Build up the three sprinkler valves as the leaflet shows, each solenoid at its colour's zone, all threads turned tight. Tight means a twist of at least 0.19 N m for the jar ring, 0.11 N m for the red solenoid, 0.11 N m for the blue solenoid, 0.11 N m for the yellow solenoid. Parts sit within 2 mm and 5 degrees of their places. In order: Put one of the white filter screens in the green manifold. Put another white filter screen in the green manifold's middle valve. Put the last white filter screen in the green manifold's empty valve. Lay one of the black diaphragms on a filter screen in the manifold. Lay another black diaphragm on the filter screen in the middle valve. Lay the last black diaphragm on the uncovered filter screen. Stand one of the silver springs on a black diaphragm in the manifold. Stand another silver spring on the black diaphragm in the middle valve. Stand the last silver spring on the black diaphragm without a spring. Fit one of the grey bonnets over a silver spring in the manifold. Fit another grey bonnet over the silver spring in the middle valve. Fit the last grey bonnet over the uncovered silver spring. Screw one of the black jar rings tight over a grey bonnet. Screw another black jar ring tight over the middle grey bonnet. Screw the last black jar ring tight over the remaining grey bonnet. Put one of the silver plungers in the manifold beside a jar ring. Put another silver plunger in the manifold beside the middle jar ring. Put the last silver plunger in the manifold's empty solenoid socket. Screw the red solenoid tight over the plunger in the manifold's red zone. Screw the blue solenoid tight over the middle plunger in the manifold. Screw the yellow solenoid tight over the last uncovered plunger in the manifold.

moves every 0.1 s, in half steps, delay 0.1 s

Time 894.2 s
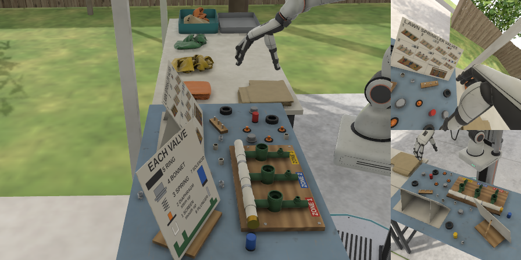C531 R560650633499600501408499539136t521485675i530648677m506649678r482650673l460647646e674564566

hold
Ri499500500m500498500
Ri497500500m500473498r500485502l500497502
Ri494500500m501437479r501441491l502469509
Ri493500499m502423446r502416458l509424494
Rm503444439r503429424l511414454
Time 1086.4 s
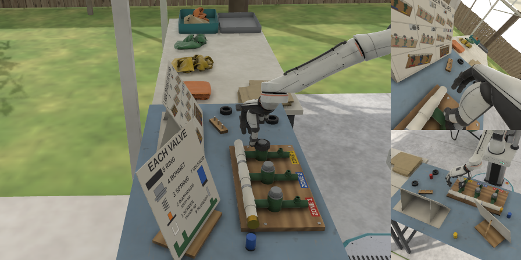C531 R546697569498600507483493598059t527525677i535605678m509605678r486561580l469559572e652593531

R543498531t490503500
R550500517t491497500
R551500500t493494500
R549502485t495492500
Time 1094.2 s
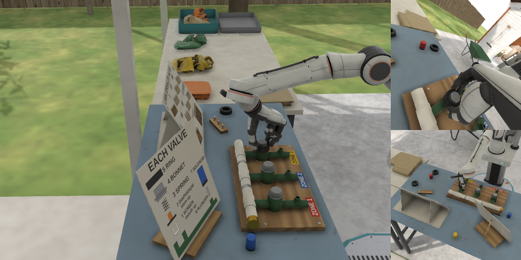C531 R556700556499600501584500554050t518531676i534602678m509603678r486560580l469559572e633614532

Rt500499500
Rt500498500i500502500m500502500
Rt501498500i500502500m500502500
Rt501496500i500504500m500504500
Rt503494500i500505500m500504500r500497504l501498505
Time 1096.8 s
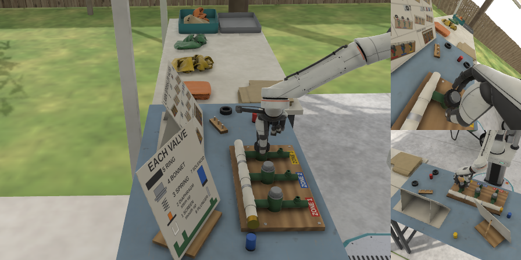C531 R556700556499600501514499599064t521524676i533609678m509609678r486557594l470556584e651594527

hold
R502498501t500504500i500496500m500496500
R501498503500502500500t500509500i500490500m500490500
R501498503500504500500t500502500i500498500m500499500
R502498501500506500500t501507499i500497499m499497499r500501498l500500498
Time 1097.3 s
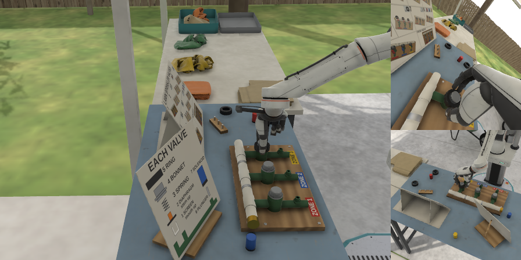C531 R556700556499600501515499599056t521528676i533605678m509605678r486557594l470556584e651594527

R502500501500514500500t501513498i500496499m499496498r500500496l501500496
R502500501499526502500t502515498i500493499m500493498r500500496
R501498503499542502500t502514498r500500496l501501496
R501498503500558500500t504515498i499492499m500492499r500500496l501501496
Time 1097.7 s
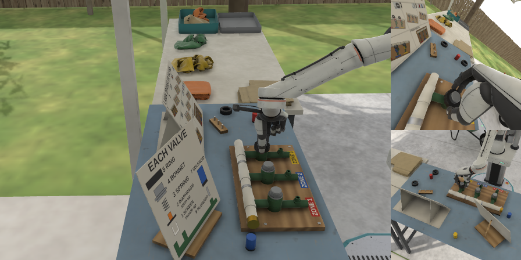C531 R556700556498600501526500597052t519530676i534603678m509604677r486557590l470556581e648596527

R501500503501574498500t505515498r500500496
R502502501499582497500t507515498i498492499r500501496l500501497
R501504503498582499500t511516497r500501496l500501497
R500504504499574502500
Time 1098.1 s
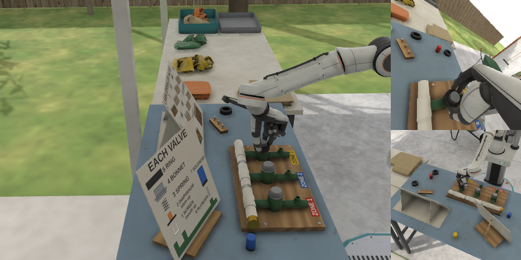C531 R556699556499600502570499572048t513532676i535602678m509601678r486557585l470557577e637608529

R500502504497558501500t516516498i498491498r499501497l500501497
R500502504498538499500
R503504504498522499500
Rt510514498m499492498r500502498l500501499
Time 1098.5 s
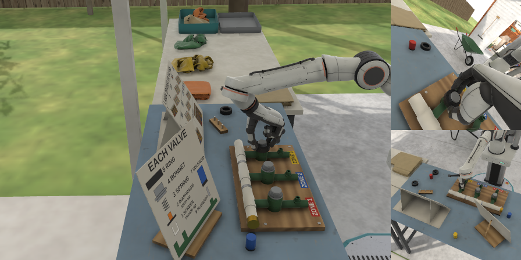C531 R556699557499600502593500537048t518532676i534602678m509602678r486558581l470558573e630620534

hold
hold
Rt506507499i499496499m500497499
Rt500501500i500501500m501500500r500499501
Rt500499500m501501500
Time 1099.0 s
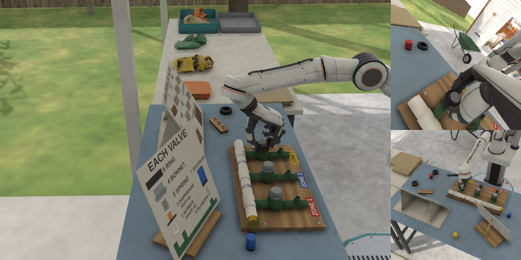C531 R556699557499600501594500535049t518532676i535602678m508602678r486560580l469559572e629620534

Rt500499500i500502500m500502500
R502504501t501498500i500502500m500503500
Rt501498500i500503500m500503500
Rt503494500i499506500m500506500r500500504l500500503
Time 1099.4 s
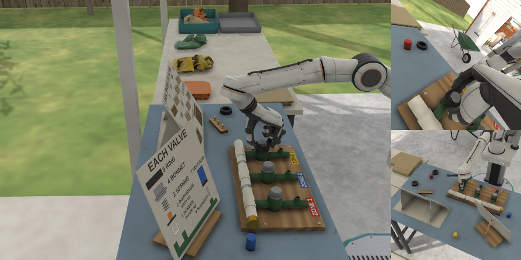C531 R556700557499600501594500534055t517529676i535604678m509605678r486559581l469559573e629621534

Rt504494500i499505500m500504500r500499505l501497507
Rt503496500i499503500l500498504
Rr500499508l501497507
Rl501499506
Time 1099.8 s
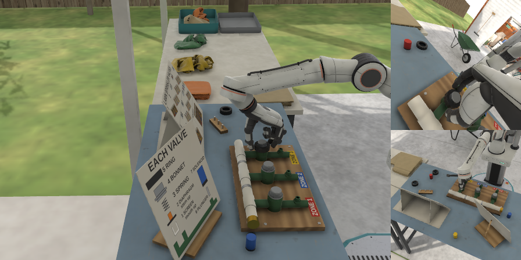C531 R556700557499600501594500533065t521523676i534609678m509609678r486558586l469557578e629621534

Rr500500506
hold
Rr500500502l500500501
hold
R502490501t500499500i500502500m500502500
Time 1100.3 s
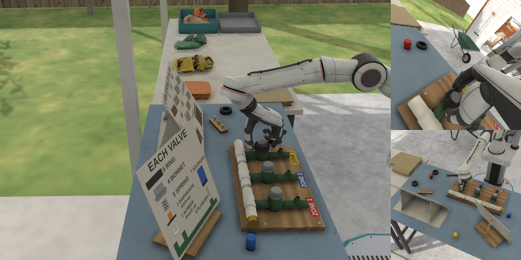C531 R556700557499600501594500533065t521523676i534609678m509609678r486557593l470556584e629621534

R502476501
R504462502
R504458502500498500500
R499462511500494500500
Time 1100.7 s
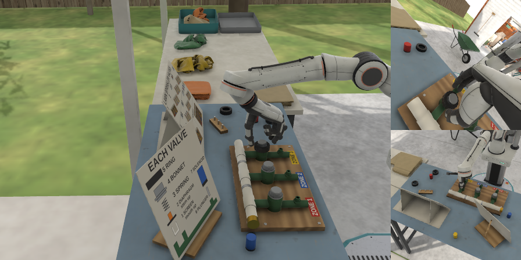C531 R556694557499600501594500534067t521523676i534611678m509611678r486557594l470556584e630620534

R496470522500486500500
R493482543501476498500
R487492565501464498500
R481500577500456500500
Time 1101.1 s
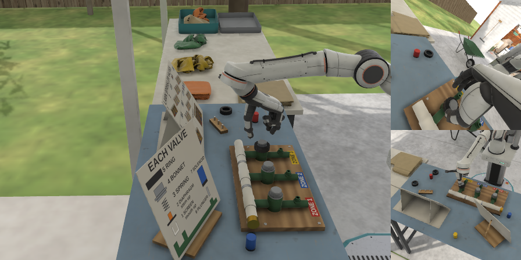C531 R554689563500600501589500546068t521522676i534611678m509611678r486557594l470556584e630618535

R480504585501450503500
R480504585501450503500
R479504587501448503500
R477504586503448504500
